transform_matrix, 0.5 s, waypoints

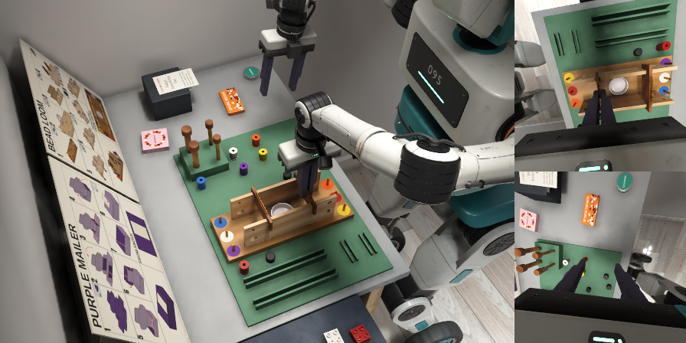R 363 -302 154, 15 2 -99, -99 -6 -15, 70. L 404 -7 102, 0 0 -100, 100 7 0, 5. Base. Camera 758 681 1114, -20 -60 -78, -95 32 0
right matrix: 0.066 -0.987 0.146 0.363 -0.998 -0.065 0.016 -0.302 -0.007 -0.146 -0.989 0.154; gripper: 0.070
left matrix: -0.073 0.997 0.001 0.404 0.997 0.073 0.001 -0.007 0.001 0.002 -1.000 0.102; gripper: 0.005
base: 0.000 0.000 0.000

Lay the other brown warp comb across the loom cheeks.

right matrix: 0.070 -0.989 0.131 0.363 -0.998 -0.069 0.013 -0.302 -0.003 -0.131 -0.991 0.154; gripper: 0.039
left matrix: -0.068 0.998 0.001 0.404 0.998 0.068 0.000 -0.007 -0.001 0.001 -1.000 0.102; gripper: 0.026
base: 0.000 0.000 -0.001
